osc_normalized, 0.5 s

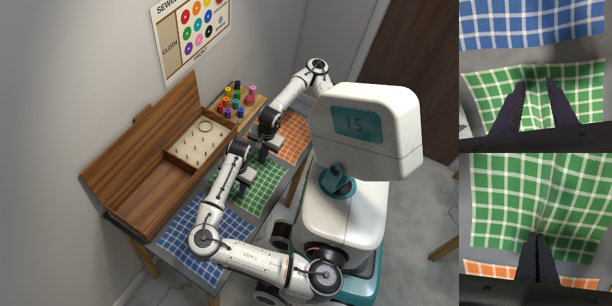R 318 -221 13, 0 0 -100, 97 -24 0, 2. L 367 -47 23, 0 0 -100, 97 -24 0, 37. Base. Camera 202 528 1107, 19 -55 -81, -94 -34 1

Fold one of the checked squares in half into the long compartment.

[0.000, 0.000, 0.000, 0.000, 0.000, 0.000, 0.92, -0.003, -0.005, 0.032, 0.000, 0.000, 0.000, -0.22, 0.000, 0.000, 0.000]
